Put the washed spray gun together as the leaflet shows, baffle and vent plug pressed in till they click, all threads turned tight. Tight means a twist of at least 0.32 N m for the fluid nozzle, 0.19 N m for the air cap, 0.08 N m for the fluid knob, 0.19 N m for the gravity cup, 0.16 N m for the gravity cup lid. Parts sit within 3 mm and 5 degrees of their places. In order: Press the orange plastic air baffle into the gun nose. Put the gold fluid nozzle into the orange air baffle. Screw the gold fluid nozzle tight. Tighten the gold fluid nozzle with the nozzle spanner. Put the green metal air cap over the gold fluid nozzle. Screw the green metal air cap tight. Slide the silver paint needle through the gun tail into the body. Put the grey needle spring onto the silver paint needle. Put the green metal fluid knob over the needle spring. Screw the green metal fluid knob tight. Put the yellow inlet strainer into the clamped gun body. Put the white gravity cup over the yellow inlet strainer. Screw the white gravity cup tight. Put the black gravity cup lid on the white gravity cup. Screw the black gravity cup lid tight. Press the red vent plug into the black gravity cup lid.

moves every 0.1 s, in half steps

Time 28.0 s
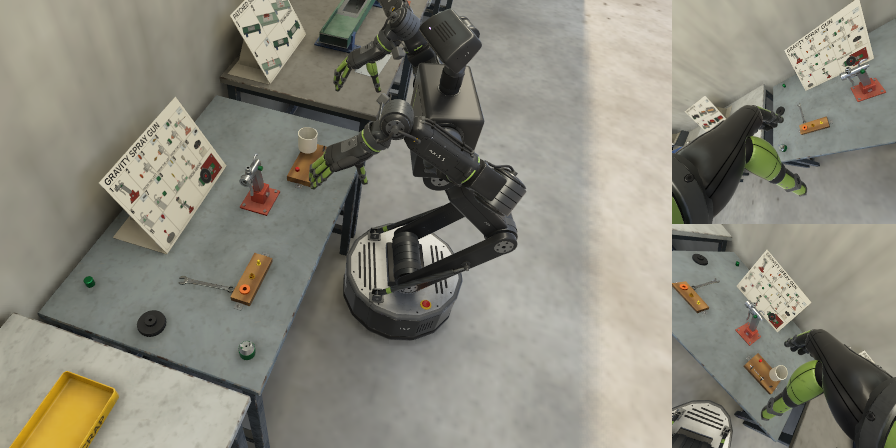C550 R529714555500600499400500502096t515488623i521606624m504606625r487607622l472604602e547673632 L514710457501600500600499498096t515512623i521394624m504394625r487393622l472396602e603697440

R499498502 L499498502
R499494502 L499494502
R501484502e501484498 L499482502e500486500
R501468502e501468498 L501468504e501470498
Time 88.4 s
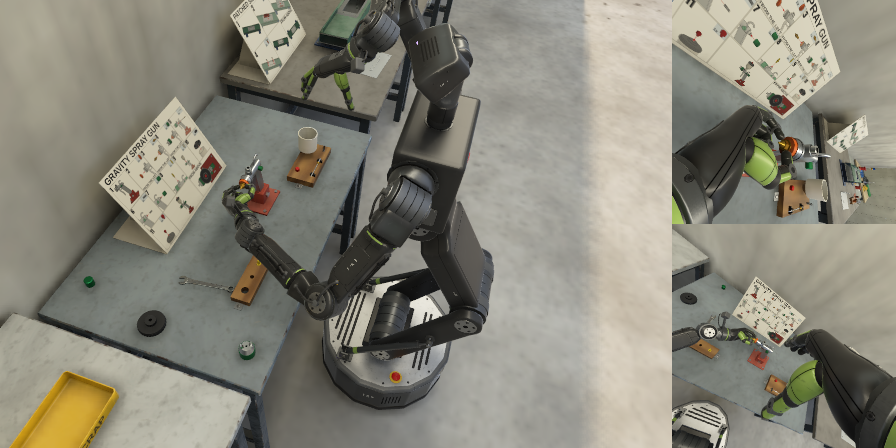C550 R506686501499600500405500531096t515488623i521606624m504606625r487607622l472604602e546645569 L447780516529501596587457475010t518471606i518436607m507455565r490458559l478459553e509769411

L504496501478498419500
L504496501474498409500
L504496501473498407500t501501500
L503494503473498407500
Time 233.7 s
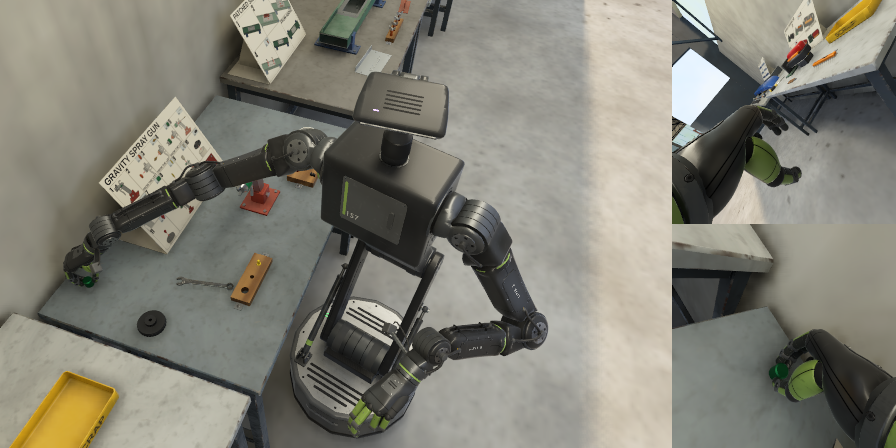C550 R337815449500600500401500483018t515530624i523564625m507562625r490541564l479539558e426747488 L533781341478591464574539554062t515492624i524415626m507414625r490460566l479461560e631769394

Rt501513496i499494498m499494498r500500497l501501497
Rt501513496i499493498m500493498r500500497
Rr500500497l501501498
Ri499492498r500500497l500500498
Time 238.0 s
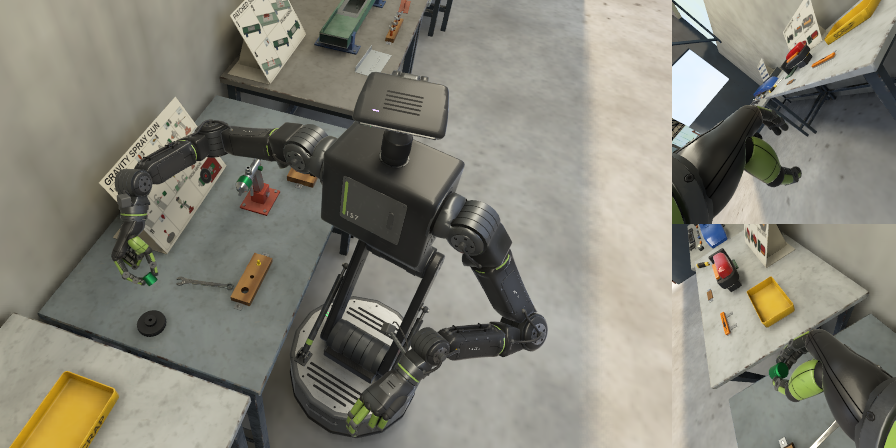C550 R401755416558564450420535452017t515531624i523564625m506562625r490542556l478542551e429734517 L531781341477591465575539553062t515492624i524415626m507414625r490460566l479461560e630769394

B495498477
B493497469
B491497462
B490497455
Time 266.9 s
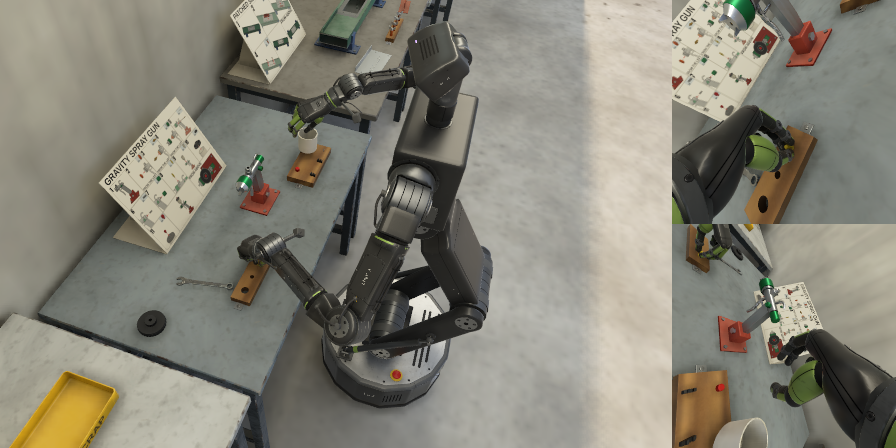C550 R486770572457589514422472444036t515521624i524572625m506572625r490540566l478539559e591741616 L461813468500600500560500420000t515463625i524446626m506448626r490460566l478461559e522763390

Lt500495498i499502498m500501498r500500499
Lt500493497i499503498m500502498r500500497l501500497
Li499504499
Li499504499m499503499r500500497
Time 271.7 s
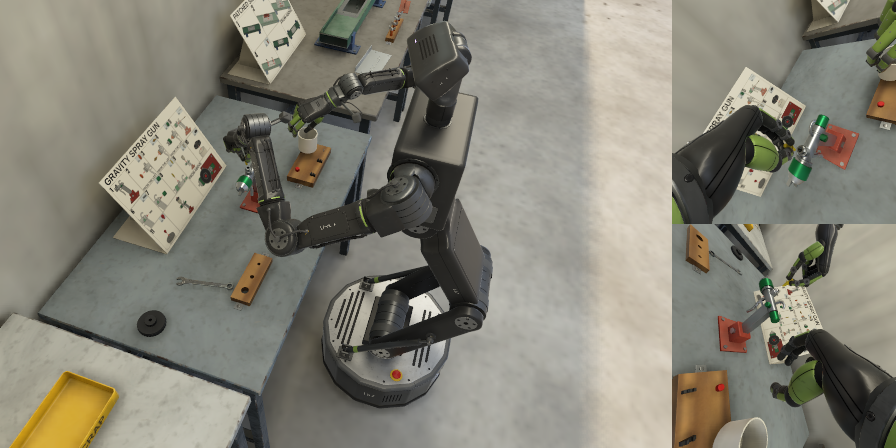C550 R486770572457589514422472444036t515521624i524572625m506572625r490540566l478539559e591741616 L449758523501600501560500420000t515460624i524446625m506449624r490458559l478459554e484749442

L502508499502500499500
L502508499502500499500
L502508499502500499500
L502508499
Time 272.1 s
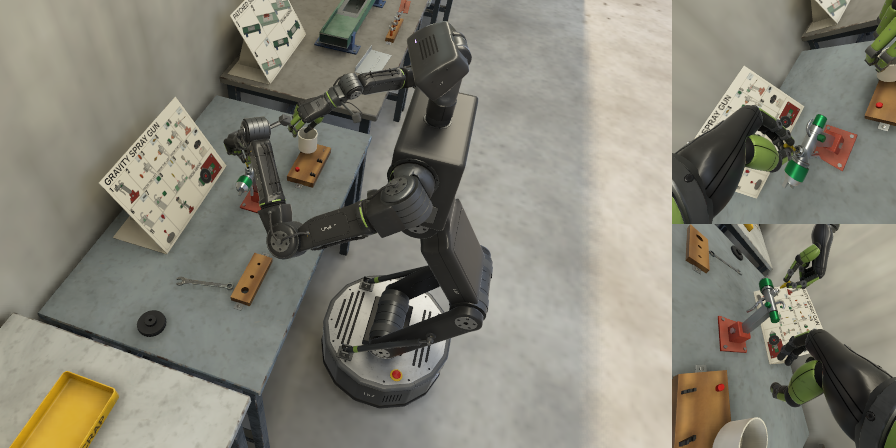C550 R486770572457589514422472444036t515521624i524572625m506572625r490540566l478539559e591741616 L449760523502600502560500420000t515460624i524446625m506449624r490458559l478459554e485750441

L502508499
L502508499
L501508498
L501508496
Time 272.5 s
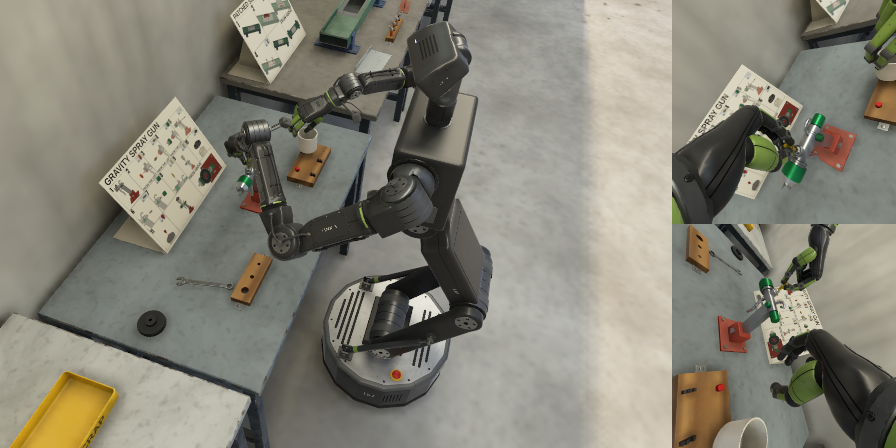C550 R486770572457589514422472444036t515521624i524572625m506572625r490540566l478539559e591741616 L450762524502600502560501420000t515460624i524446625m506449624r490458559l478459554e486751441

L501508496
L502508499
L502508499
L503508497
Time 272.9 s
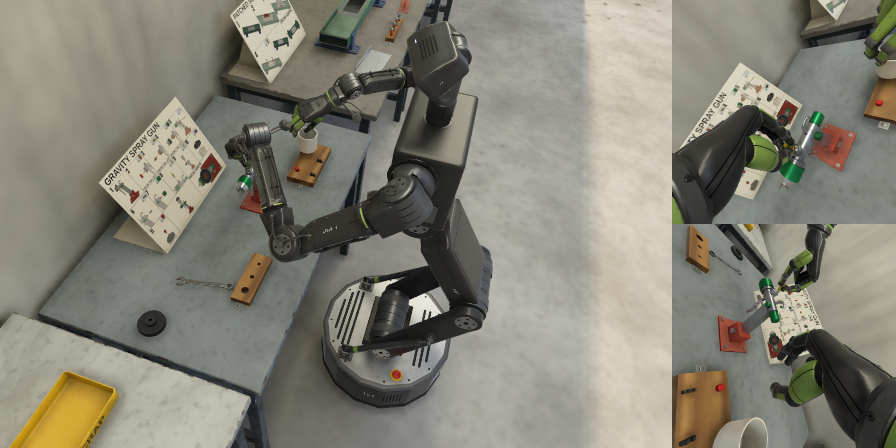C550 R486770572457589514422472444036t515521624i524572625m506572625r490540566l478539559e591741616 L450764524502600502560501420000t515460624i524446625m506449624r490458559l478459554e486752441

L501508496
hold
L501502498
hold
L501498498
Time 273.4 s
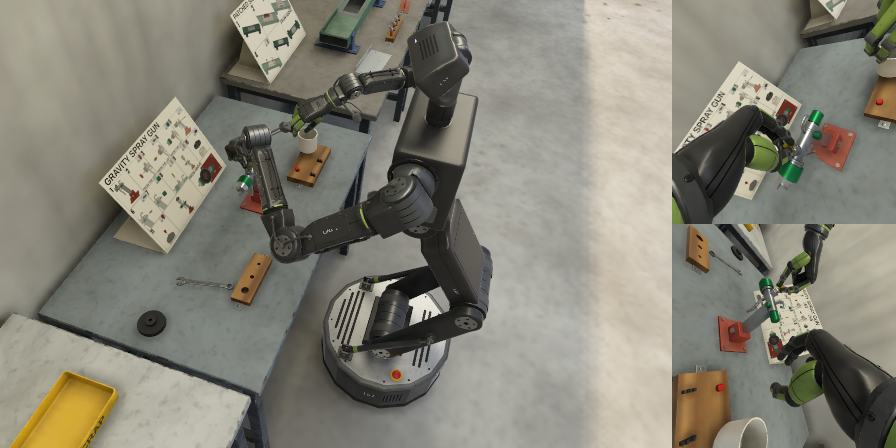C550 R486770572457589514422472444036t515521624i524572625m506572625r490540566l478539559e591741616 L450766524502600503560501420000t515460624i524446625m506449624r490458559l478459554e487753440

Lt500496499
hold
L503498497
hold
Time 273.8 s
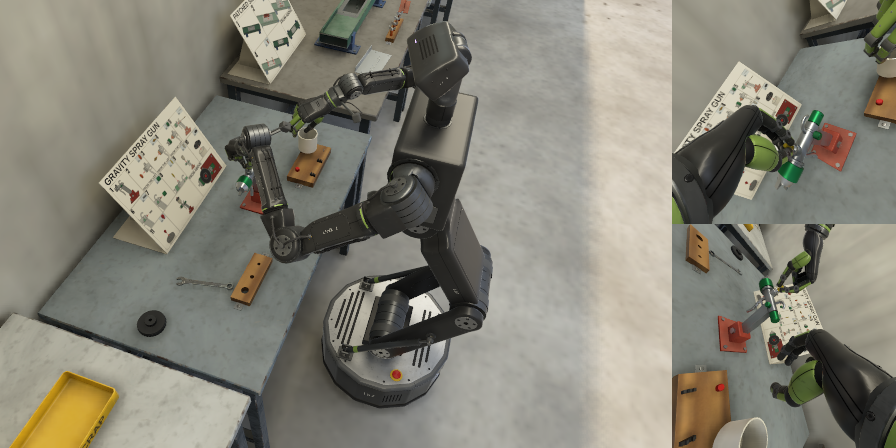C550 R486770572457589514422472444036t515521624i524572625m506572625r490540566l478539559e591741616 L450766524502600502560501420000t515460624i524446625m506449624r490458559l478459554e487753440

hold
R502498501501500498500i499501500m500501500 Lt501498499
R503500505499500496500t500497500i499503500m500503500
R504504509498502493500 Lt501499500i499501500m501499500r500501501l501501501
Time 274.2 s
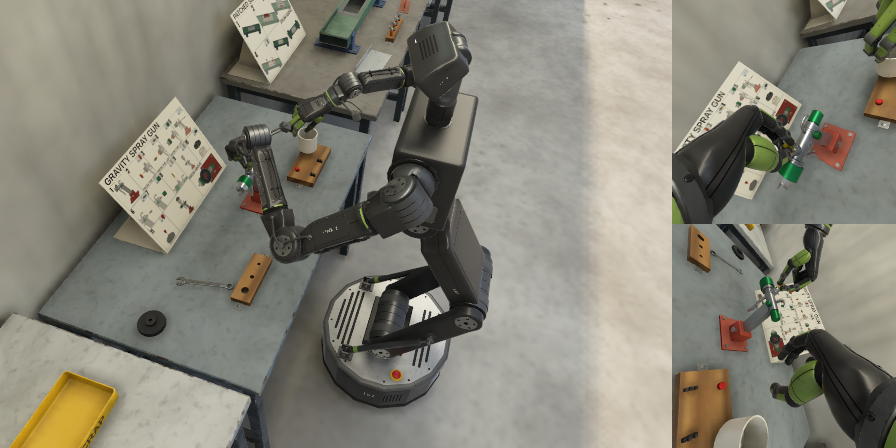C550 R486770573459590513421473444039t515520624i523574625m506574625r490540566l478539559e591741616 L450766524502600502560501420000t515460623i524446625m506449624r490458559l478459554e487753440

R504506516496502493500t500495500i500504500m500505500 Lt500503501i500497500m501494501r500501504l501501504
R507508521496502491500 Lt500505501i500495500m500492501r500500504l500500503
R506508523496504486500t501495500i500505500m500505500 Lt500506501i500494500m500491501r500500504l500500503
R506510523496504486500 Lt500506500i500493500m500491501
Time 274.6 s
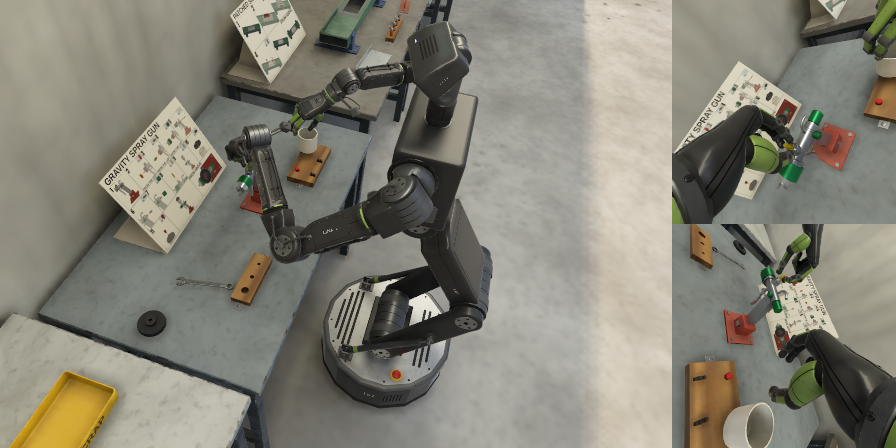C550 R487773578467594511418478447049t515515624i523579625m506579625r490540566l478539559e591738617 L450766524502600502560501420010t515466625i524440625m506440625r490459564l478460558e487753440

R506508523496504486500t500495500i500505500m500505500 Lt500505500i500495500r500500502
R507508525496504486500 L501494498m500498500r500501501l500500501
R505510524496502486500t500495500i500505500m500505500 L501490496r500501501
R506510523494502486500 L501480496
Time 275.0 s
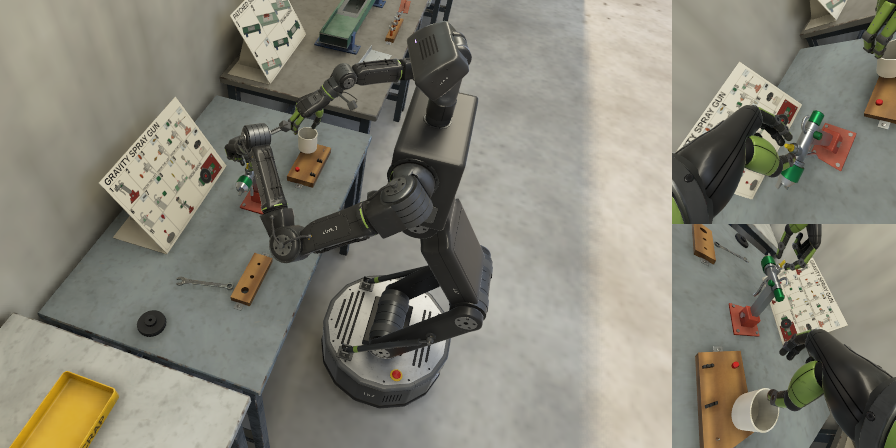C550 R489775583476597509415484449058t515510624i523583625m506584625r490540566l478539559e591736618 L450765524502600502560501420018t515470624i524436625m506437625r490460566l478460559e487753440

R506510523494504486500t500495500i500504500m500504500 L502474492502502501500l501501501
R505510524496504486500i500504500m500504500 L505472476503504505500
R506510523496502486500t500496500i500504500m500504500 L506478458502504509500
R506508523496504486500t500496500i500504500m500504500 L509492434502506515500
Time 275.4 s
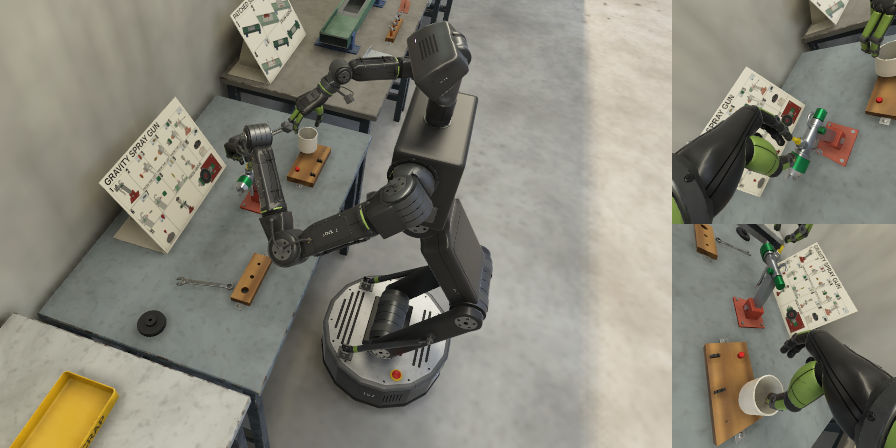C550 R490778588487599505413491452068t515506624i523589625m506589625r490540566l478539559e590735618 L450760519499600504558504419018t515470624i524436625m506437625r490460566l479461560e486752436

R506510523496504486500t500495500i500504500m500504500 L510506415501508519500
R506512523495502488500t500495500i500504500m500504500 L509514403502510521500
R507512521497502489500t500496500i500504500m500504500 L511516397503512524500
R506516516496502491500 L512518395503512524500
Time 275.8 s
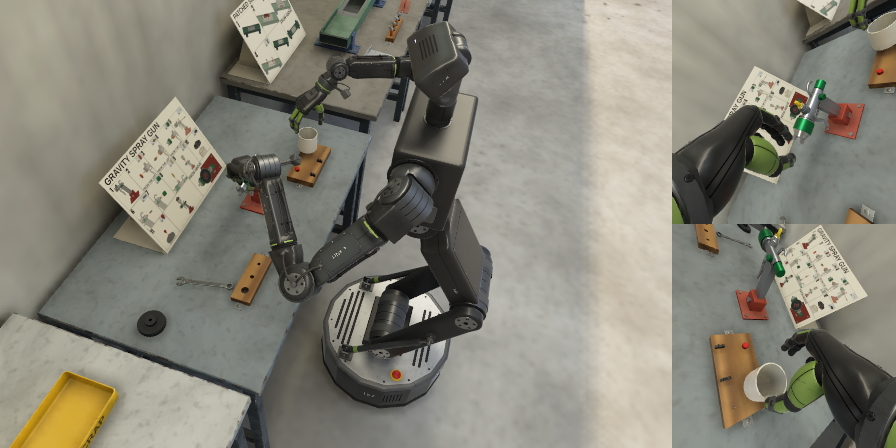C550 R492781594497600501411498454080t515499624i524594625m506594625r490540566l478539559e588735618 L451763497481598507549516414018t515470624i524436625m506437625r490460566l479461560e494756414

R503518511498502493500 L511520397502512523500
R502518507499502496500 L509520396502512523500
R501512502 L511520399502510523500
L510518407502510521500
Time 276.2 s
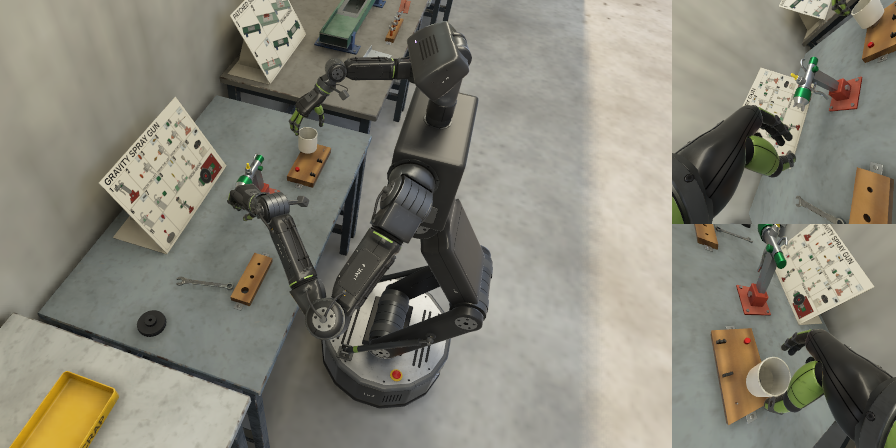C550 R492785595500600500411500455081t515499624i524595625m506595625r490540566l478539559e587737618 L452767475464593511538525411018t515470624i524436625m506437625r490460566l479461560e510753388

R502500499 L508514421501510517500
L506510443500506513500
L504506466502504509500
L502502486
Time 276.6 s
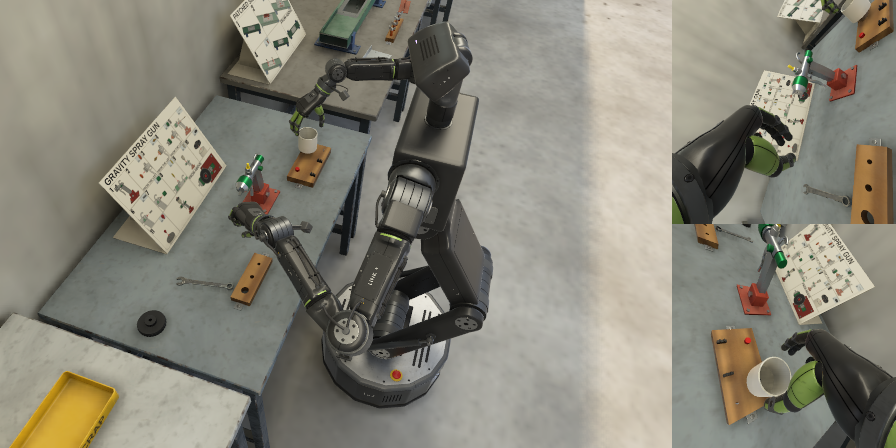C550 R492785595500600500411500455081t515499624i524595625m506595625r490540566l478539559e587737618 L453769464457589514532529410018t515470624i524436625m506437625r490460566l479461560e522743374

hold
hold
L502498499
hold
hold
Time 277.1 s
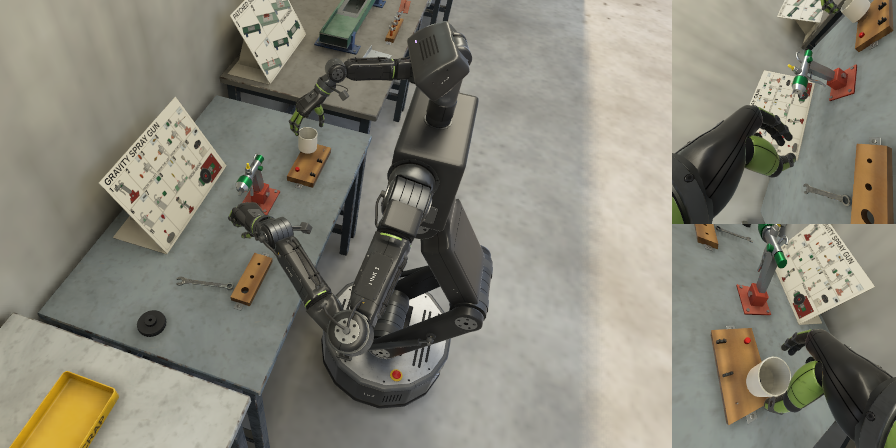C550 R492785595500600500411500455081t515499624i524595625m506595625r490540566l478539559e587737618 L453770464457589514532529410018t515470624i524436625m506437625r490460566l479461560e522742374

R501498496
hold
hold
R502498501
hold
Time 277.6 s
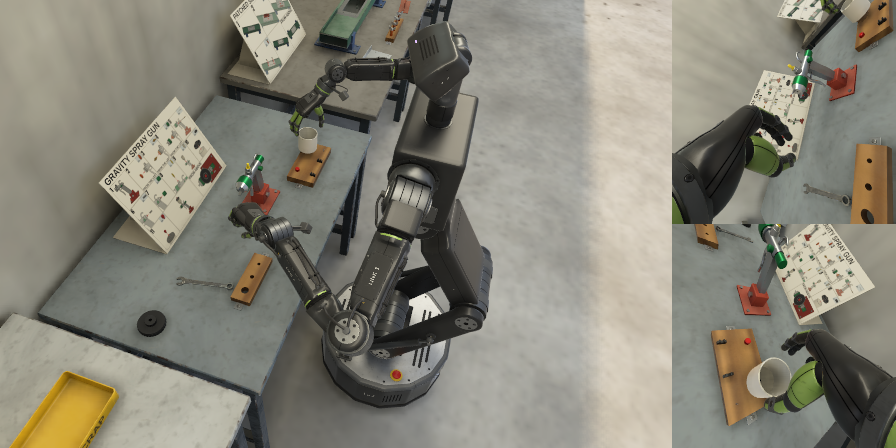C550 R492785595500600500411500455081t515499624i524595625m506595625r490540566l478539559e587737618 L453770464457589514532529410018t515470624i524436625m506437625r490460566l479461560e522742374

R501502502
R499508504
R497514503
R496520505
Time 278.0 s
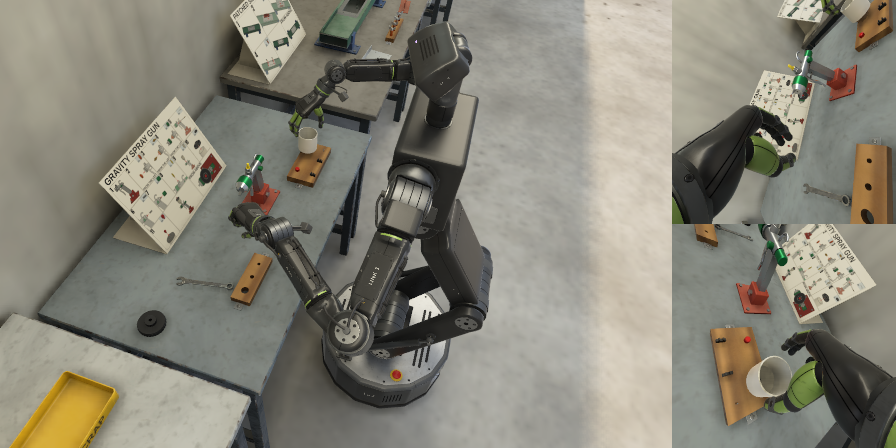C550 R491787596500600500411500455081t515499624i524595625m506595625r490540566l478539559e587738617 L453770464457589514532529410018t515470624i524436625m506437625r490460566l479461560e522742374

R498524506
R499522502
R502518501
R502512499
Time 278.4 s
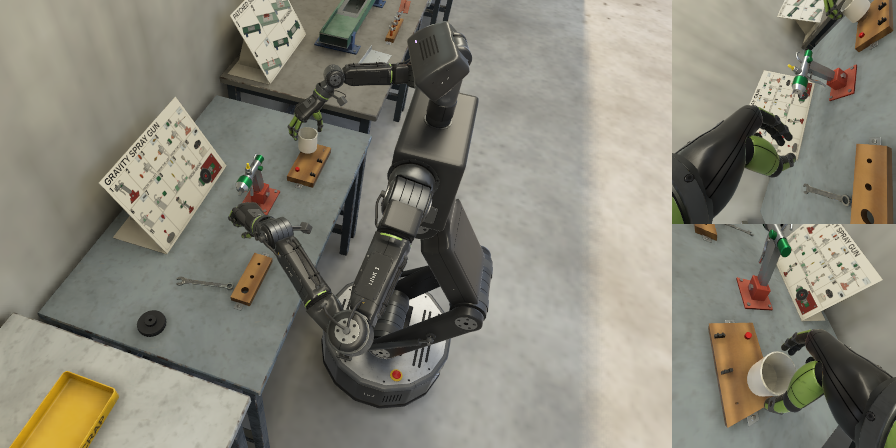C550 R491792596500600500411500455081t515499624i524595625m506595625r490540566l478539559e586740616 L453770464457589514532529410018t515470624i524436625m506437625r490460566l479461560e522742374

R502506499
hold
hold
hold
Rt500507500i500494500m500494500
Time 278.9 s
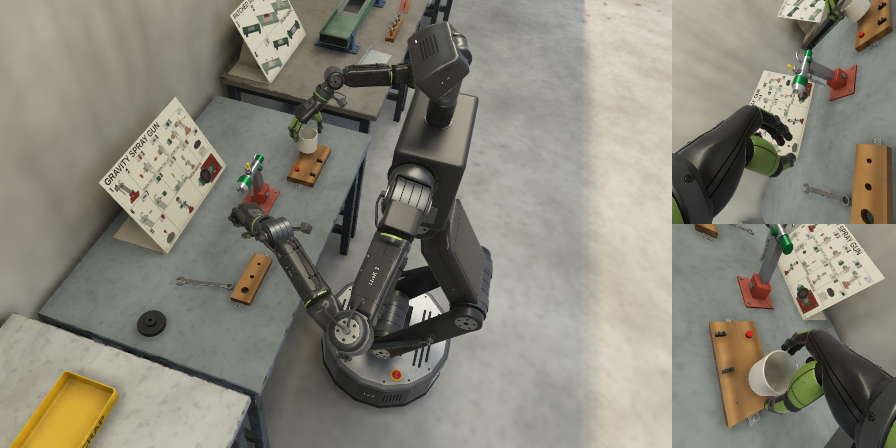C550 R491793596500600500411500455081t515499624i524595625m506595625r490540566l478539559e586741616 L453770464457589514532529410018t515470624i524436625m506437625r490460566l479461560e522742374

hold
Rt500507500i500495500m500495500
Rt500506500i500495500m500495500
Rt500506500i500495500m500495500
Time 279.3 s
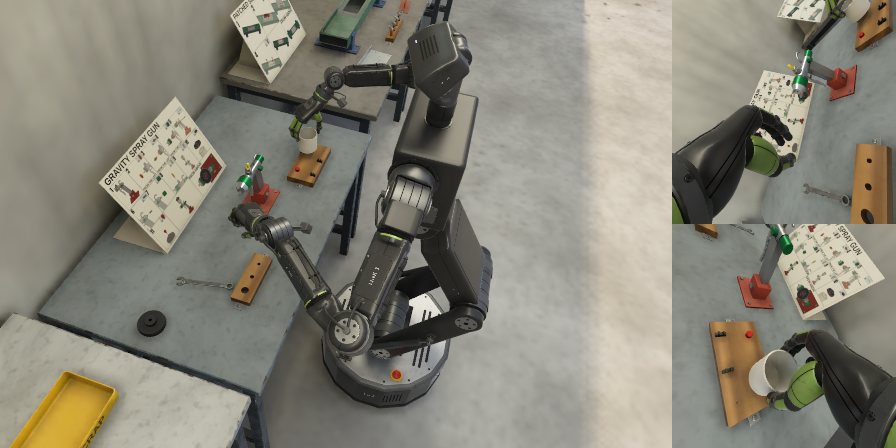C550 R491793596500600500411500455066t515507624i524588625m506587625r490540566l478539559e586741616 L453770464457589514532529410018t515470624i524436625m506437625r490460566l479461560e522742374

Rt500501500i500499500m500495500
Rt500505500i500498500m500499500
Rt501513500i500495500m500496500r500500498l501500498
Rt501520499i499491500m500493499r500500497
